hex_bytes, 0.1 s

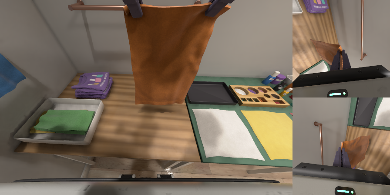R 152 39 300, -8 71 70, -7 70 -71, 3. L -22 39 302, 22 71 67, 7 -70 71, 8. Base. Head 0 50. Camera 1279, 0 77 64, 100 0 0

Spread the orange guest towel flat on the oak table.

7E07E583F8177FA7F4FFF83281F8377E880B7FEF24800800800800800
